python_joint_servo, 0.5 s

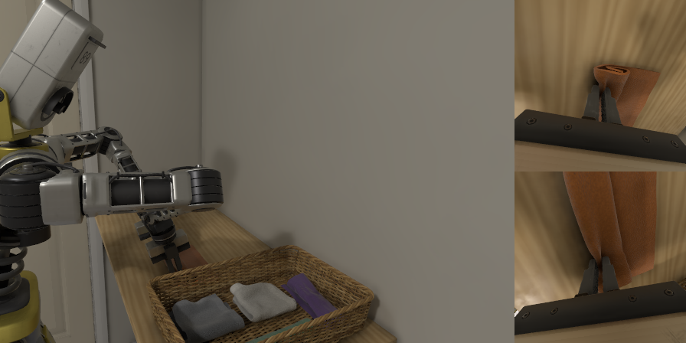R joints 90 13 -116 109 -115 69 19, 386 -14 20, 27 -2 -96, 96 -9 27, 9. L joints 96 40 -125 120 61 -59 -5, 398 150 22, 26 -3 -96, 96 -9 26, 6. Torso joints 448. Base. Camera 53 -903 532, 55 81 -21, 83 -55 4
right.servo_j([1.575, 0.226, -2.025, 1.895, -2.009, 1.208, 0.332])
right.gripper.move(0.009)
left.servo_j([1.681, 0.698, -2.178, 2.098, 1.057, -1.022, -0.084])
left.gripper.move(0.006)
torso.move(0.448)
base.move(0.000, 0.000, 0.000)

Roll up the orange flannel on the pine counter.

right.servo_j([1.562, 0.213, -2.017, 1.960, -2.003, 1.242, 0.403])
right.gripper.move(0.005)
left.servo_j([1.679, 0.739, -2.188, 2.193, 1.024, -1.057, -0.036])
left.gripper.move(0.005)
